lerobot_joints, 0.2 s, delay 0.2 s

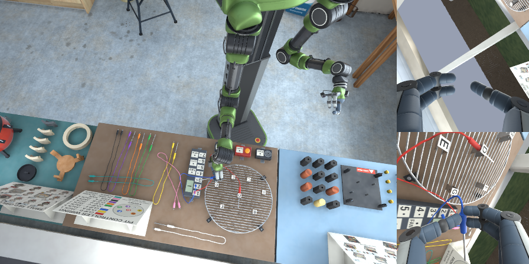R joints 31 7 100 -16 -112 -29, 481 -481 1029, 45 -21 -87, 89 0 46, 3, tips 0 -11 126, 12 9 130, -12 11 130. L joints 14 -21 145 39 -69 -78, 459 118 1336, 61 -78 13, 56 31 -77, 23, tips 0 21 129, 12 -20 131, -12 -20 131. Torso joints 823. Base. Camera 757 -690 2389, -38 15 -91, 38 93 0
{"right_j1.pos": 30.7, "right_j2.pos": 6.6, "right_j3.pos": 99.6, "right_j4.pos": -15.6, "right_j5.pos": -112.1, "right_j6.pos": -29.1, "right_grip.pos": 3, "right_thumb_x.pos": 0.0, "right_thumb_y.pos": -10.5, "right_thumb_z.pos": 125.8, "right_index_x.pos": 11.5, "right_index_y.pos": 9.1, "right_index_z.pos": 129.6, "right_middle_x.pos": -11.5, "right_middle_y.pos": 10.9, "right_middle_z.pos": 130.3, "left_j1.pos": 14.1, "left_j2.pos": -20.6, "left_j3.pos": 144.7, "left_j4.pos": 39.4, "left_j5.pos": -68.6, "left_j6.pos": -78.1, "left_grip.pos": 18, "left_thumb_x.pos": 0.0, "left_thumb_y.pos": 20.7, "left_thumb_z.pos": 129.4, "left_index_x.pos": 11.5, "left_index_y.pos": -19.6, "left_index_z.pos": 130.6, "left_middle_x.pos": -11.5, "left_middle_y.pos": -19.6, "left_middle_z.pos": 130.6, "t1.pos": 823.2, "forward.pos": 0.0, "left.pos": 0.0, "turn_left.pos": 0.0}

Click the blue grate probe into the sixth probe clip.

{"right_j1.pos": 30.8, "right_j2.pos": 6.7, "right_j3.pos": 99.5, "right_j4.pos": -15.5, "right_j5.pos": -112.1, "right_j6.pos": -29.2, "right_grip.pos": 0, "right_thumb_x.pos": 0.0, "right_thumb_y.pos": -2.6, "right_thumb_z.pos": 121.5, "right_index_x.pos": 11.5, "right_index_y.pos": 2.1, "right_index_z.pos": 125.7, "right_middle_x.pos": -11.5, "right_middle_y.pos": 1.9, "right_middle_z.pos": 125.3, "left_j1.pos": 14.0, "left_j2.pos": -20.6, "left_j3.pos": 144.8, "left_j4.pos": 39.2, "left_j5.pos": -68.6, "left_j6.pos": -78.0, "left_grip.pos": 18, "left_thumb_x.pos": 0.0, "left_thumb_y.pos": 21.2, "left_thumb_z.pos": 129.5, "left_index_x.pos": 11.5, "left_index_y.pos": -20.2, "left_index_z.pos": 130.9, "left_middle_x.pos": -11.5, "left_middle_y.pos": -20.0, "left_middle_z.pos": 130.2, "t1.pos": 823.2, "forward.pos": 0.0, "left.pos": 0.0, "turn_left.pos": 6.2}
